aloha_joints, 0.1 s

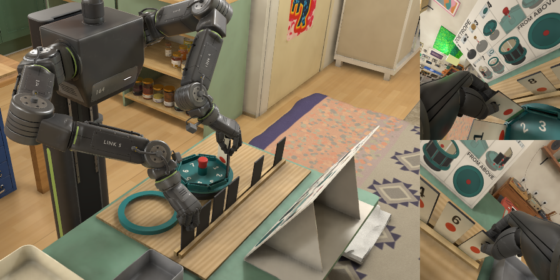R joints 97 49 -115 97 56 -48 66, 600 -232 95, 0 0 -100, 100 0 0, 0, tips 13 31 105, 20 43 106, 6 43 105, -8 34 48, -18 34 44. L joints 119 0 -130 93 84 -76 116, 541 27 161, -1 17 -99, -87 -49 -8, 0, tips 13 -33 104, 21 -44 105, 6 -45 105, -8 -34 48, -18 -34 43. Torso joints 758. Base. Camera 1185 -995 943, -48 70 -53, 81 59 4
[2.074, -0.007, -2.268, 1.624, 1.461, -1.328, 2.027, 0.00, 0.013, -0.033, 0.104, 0.021, -0.044, 0.105, 0.006, -0.045, 0.105, -0.008, -0.034, 0.048, -0.018, -0.034, 0.043, 1.696, 0.854, -2.011, 1.699, 0.981, -0.846, 1.156, 0.00, 0.013, 0.031, 0.105, 0.020, 0.043, 0.106, 0.006, 0.043, 0.105, -0.008, 0.034, 0.048, -0.018, 0.034, 0.044, 0.758, 0.000, 0.000, 0.000]

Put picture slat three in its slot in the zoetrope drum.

[2.082, 0.030, -2.273, 1.685, 1.413, -1.288, 2.102, 0.00, 0.016, -0.047, 0.098, 0.018, -0.036, 0.101, 0.005, -0.039, 0.102, -0.008, -0.035, 0.047, -0.018, -0.035, 0.042, 1.696, 0.853, -2.011, 1.699, 0.981, -0.846, 1.157, 0.00, 0.015, 0.047, 0.098, 0.018, 0.035, 0.103, 0.005, 0.036, 0.102, -0.008, 0.034, 0.048, -0.018, 0.034, 0.044, 0.758, 0.000, 0.000, 0.000]
